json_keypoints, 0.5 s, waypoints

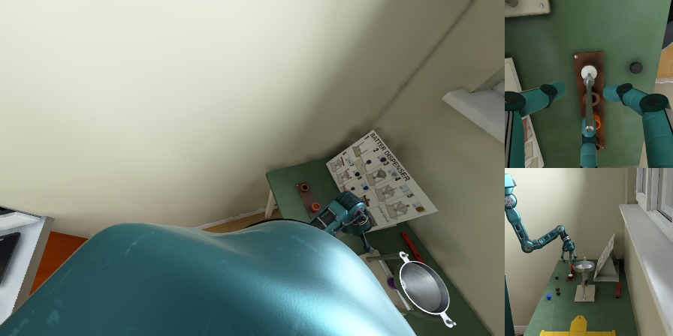R 402 -202 154, 0 0 -100, -19 98 0, 49, tips 0 -40 153, 25 14 153, -25 15 153. Base. Camera 90 34 875, 46 26 -85, 50 -87 0
{"arm": {"points": [401.4, -202.3, 273.6, 408.5, -235.4, 153.5, 395.3, -168.2, 153.7], "thumb": [0.0, -39.9, 152.7], "index": [24.9, 14.3, 152.8], "middle": [-25.2, 14.5, 152.7]}, "base": [0.0, 0.0, 0.000]}

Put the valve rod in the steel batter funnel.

{"arm": {"points": [401.3, -202.2, 248.9, 406.0, -223.3, 128.8, 397.6, -180.3, 128.9], "thumb": [0.0, -25.3, 152.3], "index": [16.0, 9.2, 151.9], "middle": [-16.4, 9.4, 151.7]}}
